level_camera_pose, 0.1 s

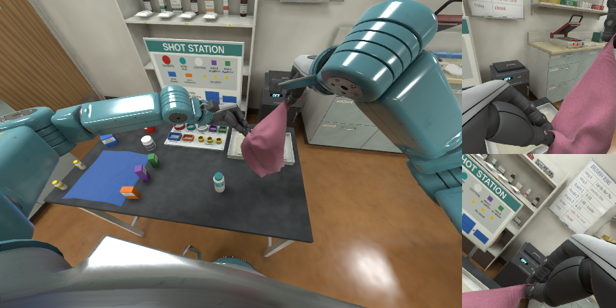R 147 211 347, 1 94 34, 13 -34 93, 0, tips 15 41 125, 22 52 126, 4 49 125. L 46 338 365, 65 72 -22, -34 2 -94, 0, tips 16 -41 126, 22 -53 126, 4 -50 126. Base. Camera 609, 0 78 63, 100 0 0
R537553337501594534513466593000t500500500i500500500m500500500 L511585341565572478466502406000t500500500i500500500m500500500 B500500500

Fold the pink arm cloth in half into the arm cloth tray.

R536552337504594534513466593000t501512496i499490497m500497499 L512585341567571478469501405000t500483494i498512495m501505497
